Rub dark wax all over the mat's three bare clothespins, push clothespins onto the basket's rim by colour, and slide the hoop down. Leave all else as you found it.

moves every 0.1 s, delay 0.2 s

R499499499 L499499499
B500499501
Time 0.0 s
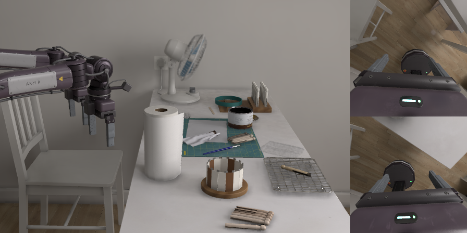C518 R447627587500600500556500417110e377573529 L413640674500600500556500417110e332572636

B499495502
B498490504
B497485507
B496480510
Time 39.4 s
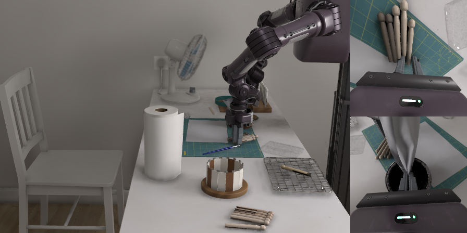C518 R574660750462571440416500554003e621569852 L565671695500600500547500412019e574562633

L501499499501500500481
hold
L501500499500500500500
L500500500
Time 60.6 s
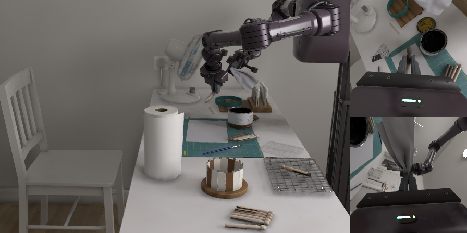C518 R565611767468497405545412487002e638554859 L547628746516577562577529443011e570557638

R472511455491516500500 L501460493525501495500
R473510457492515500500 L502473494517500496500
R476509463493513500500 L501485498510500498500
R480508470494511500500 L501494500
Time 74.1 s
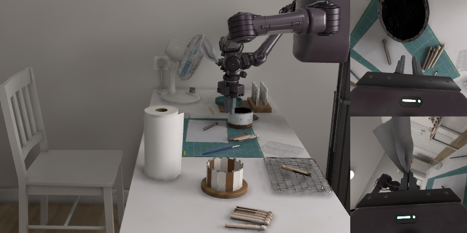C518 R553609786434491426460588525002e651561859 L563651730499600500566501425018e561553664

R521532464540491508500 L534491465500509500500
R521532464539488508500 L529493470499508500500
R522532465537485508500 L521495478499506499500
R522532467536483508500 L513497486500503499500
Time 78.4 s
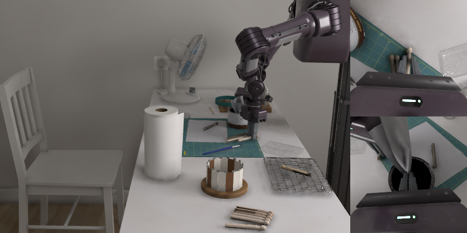C518 R576660749461570440416500554002e642584850 L582671709500600500551500414012e567564647

R498480502
R499465500500501500500
R498458500497503500500 L501495499
R495458502493505499500 L501489499e498491499
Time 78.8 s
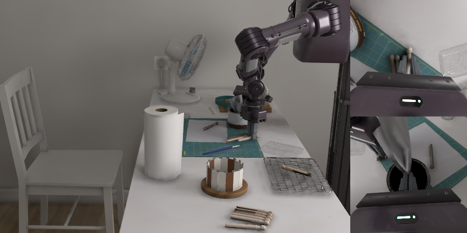C518 R574656750462571441416500554002e641582851 L582671709500600500551500414011e567564647

R488465505486510498500 L500480500e497486497
R482473508479515497500 L499472501501500500500e499484493
R477475510472518495500 L496469505505499499500e503482484
R474474512467519494500 L491468509510498497500
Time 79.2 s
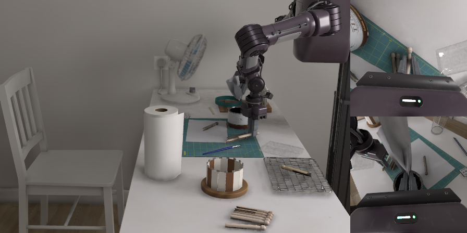C518 R571639752458565437421508561002e643573855 L582666709500600500551500414011e567560647

R472474514464518493500 L484466515516496495500
R473474514463515492500 L479463522522495493500
R473473514462512492500 L476460525525495492500
R474474514461510492500 L473458526527495491500
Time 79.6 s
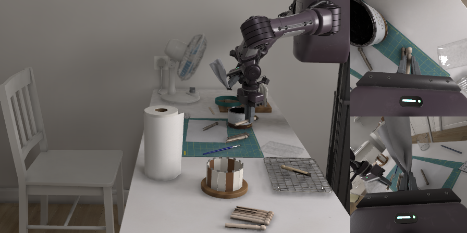C518 R561629756445540427440542568002e648569857 L579654713503599511554508416011e571553636

R475474515462506492500e498524490 L473457526527495490500e519498478
R476475515464503492500e496526488 L473456525526495490500e513500485
R481480512470501493500e497526487 L473454525526495490500e509504491
R487486507477500495500e498523487 L474455525526496489500e505508496
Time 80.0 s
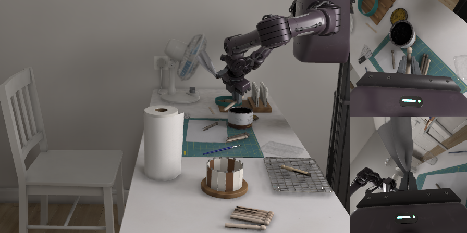C518 R548616764434499424459585534002e648577854 L566634726514584552564533430011e580551623

R491492497486500498500 L475456523526497489500e502510500
R492500486494500499500 L477458521524497489500
R490505473 L482467516518498491500
R489508463 L488477511513499494500
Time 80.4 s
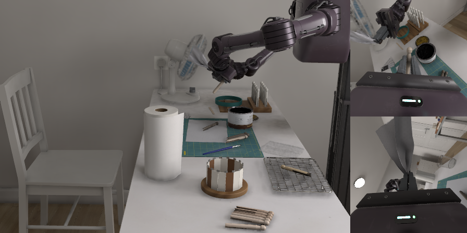C518 R540610767433477429466594502002e647586849 L554614737522554581574545450011e583553620

R489509462 L494487506508499497500
R490508466 L498495502
R494505476
R497503487
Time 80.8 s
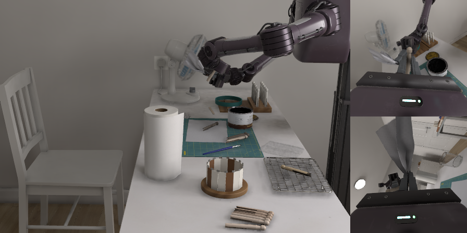C518 R535613753433476430466594500002e642597841 L547603742524534591580546461011e582557622

R499501495
hold
hold
L501499500
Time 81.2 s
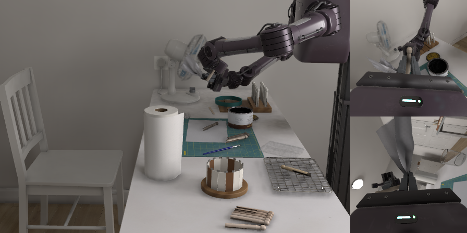C518 R533615746433477429466594501002e639601836 L547603742524533591580547462011e582557622

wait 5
R502499501
hold
hold
hold
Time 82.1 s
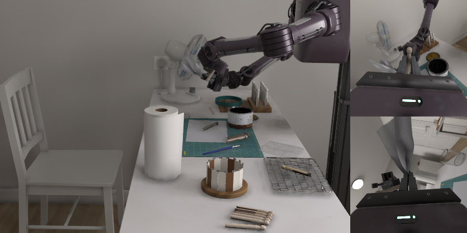C518 R533615746433477429466594501002e639601836 L547602742524533591580547462011e582557622

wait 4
R503496497
R505492493
R507493491
R508495490
R506498492
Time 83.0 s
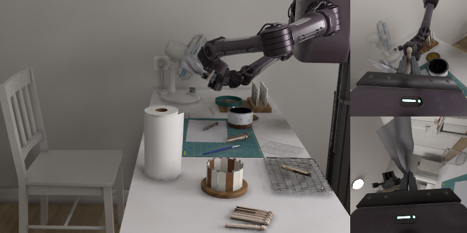C518 R534613745433477429466594501002e639601837 L547602742524533591580547462011e582557622

R502503495
R498508496e493503495
R495511497500499500500
hold
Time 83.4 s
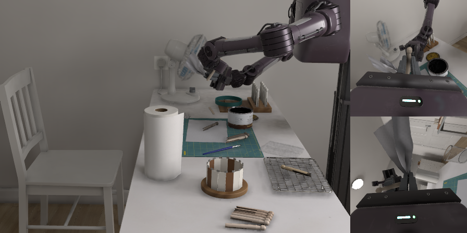C518 R535613741433477430466594501002e639602836 L547603742524534591580546462011e582557622

R502499499
R508490501
R513482502
R515479503
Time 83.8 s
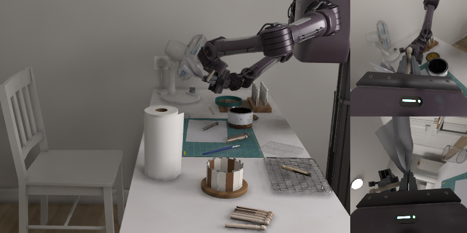C518 R534616741433477429466594501002e638602834 L547603742524534591580546462011e582557622

R515480503500498500500
R510485500504493501500
R506491496510487502500
R503495492516478504500
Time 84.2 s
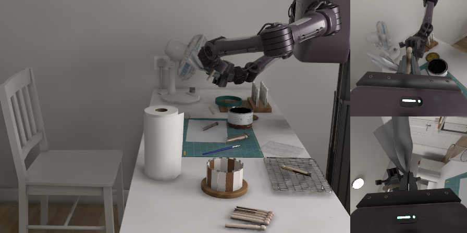C518 R539608742433477429467594501002e641598839 L548602742525533591580546461011e582557622

R502498491520470505500
R502499492521467505500
R502499494519469505500
R500501496513477504500
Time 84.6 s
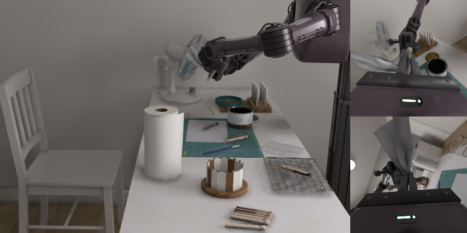C518 R539606740459492409459591510002e630589845 L548603742525534591580546461011e582557622

R498505497508487502500
R494513497504494501500
R490518496
R488519496
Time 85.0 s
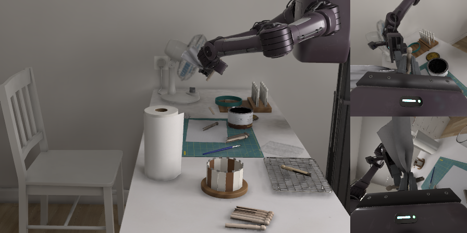C518 R538607738492510401450586513002e613581843 L547603742524534591580546462011e582557622

R489516497
R493508498
R495500500500500501500
R495495502500500506500
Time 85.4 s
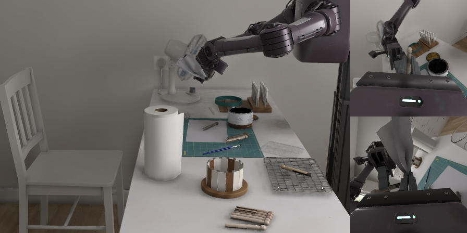C518 R533615736494511401450586513002e607583838 L547603742524533591580546462011e582557622

R495494504501499514500e494491501
R500497510502497528500
R505499515503495542500
R509501518503494550500
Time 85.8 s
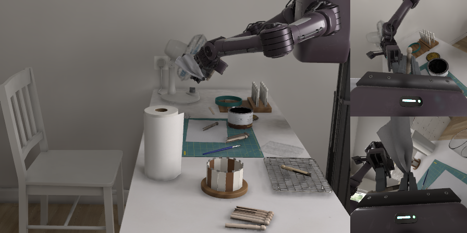C518 R531614737494511401441580513002e606581838 L547602742524533591580547462011e582557622

R511501519503494554500
R511502519503494556500
R510502518503493556500
R510501513504493556500e500485507
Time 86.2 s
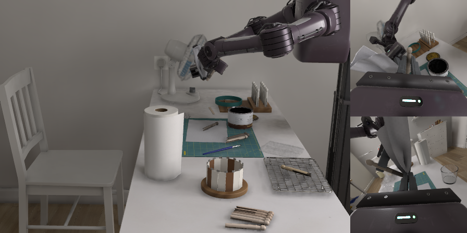C518 R533614744494512401405530510002e609575843 L547602742524533591580547462011e582557622

R510502507504494557500e500485506
R511502498503494557500
R512502490503493556500
R511502486504493556500
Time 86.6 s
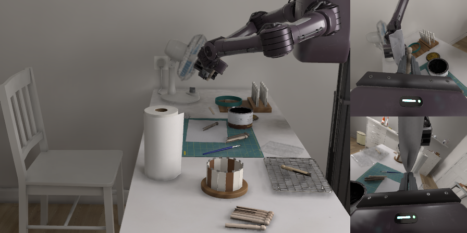C518 R538616751493512401422438498002e611568847 L547603742524533591580547462011e582557622

R511502485504494556500
R511502486503494555500
R511502487503494552500e490492496
R509502489502495541500e491494496
